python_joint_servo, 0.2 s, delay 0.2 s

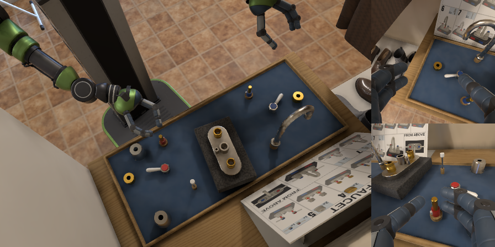R joints -18 -31 96 104 -29 -10, 412 -88 91, 94 9 -34, 9 -100 0, 22, tips 0 -20 145, 12 19 146, -12 19 146. L joints 40 -10 114 60 -91 44, 496 361 211, 76 5 -64, 6 -100 0, 74, tips 0 46 146, 12 -45 147, -12 -45 147. Torso joints 804. Base. Camera 831 -182 914, -40 19 -90, 63 76 -12
right.servo_j([-0.317, -0.536, 1.678, 1.809, -0.500, -0.182])
right.gripper.move(0.022)
right.move_thumb(0.000, -0.020, 0.145)
right.move_index(0.012, 0.019, 0.146)
right.move_middle(-0.012, 0.019, 0.146)
left.servo_j([0.692, -0.178, 1.990, 1.043, -1.594, 0.759])
left.gripper.move(0.074)
left.move_thumb(0.000, 0.046, 0.146)
left.move_index(0.012, -0.045, 0.147)
left.move_middle(-0.012, -0.045, 0.147)
torso.move(0.804)
base.move(0.000, 0.000, 0.000)

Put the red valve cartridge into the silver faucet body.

right.servo_j([-0.290, -0.452, 1.533, 1.886, -0.539, -0.285])
right.gripper.move(0.023)
right.move_index(0.012, 0.020, 0.147)
right.move_middle(-0.012, 0.020, 0.147)
left.gripper.move(0.075)
left.move_thumb(0.000, 0.047, 0.146)
left.move_index(0.012, -0.046, 0.147)
left.move_middle(-0.012, -0.046, 0.147)
